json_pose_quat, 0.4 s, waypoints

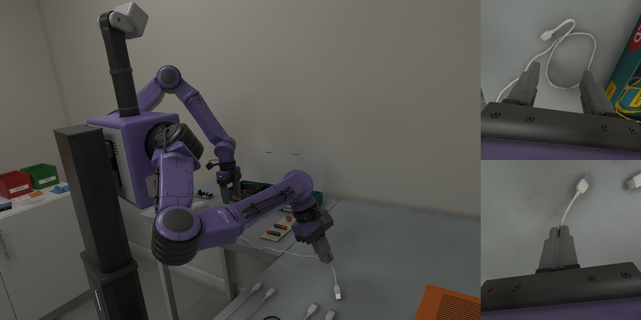R 291 -525 71, 19 -24 -95, -97 10 -22, 2. L 394 4 78, 0 0 -100, 99 17 0, 59. Base. Camera -336 -1012 573, 60 76 -26, 76 -64 -12
{"right": {"position": [0.291, -0.525, 0.071], "rotation": [0.009, 0.654, -0.740, 0.156], "gripper": 0.002}, "left": {"position": [0.394, 0.004, 0.078], "rotation": [0.000, -0.644, -0.765, 0.000], "gripper": 0.059}, "base": [0.000, 0.000, 0.000]}

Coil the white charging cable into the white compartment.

{"right": {"gripper": 0.000}, "left": {"position": [0.393, -0.022, 0.057], "rotation": [0.000, -0.716, -0.699, 0.000], "gripper": 0.045}}
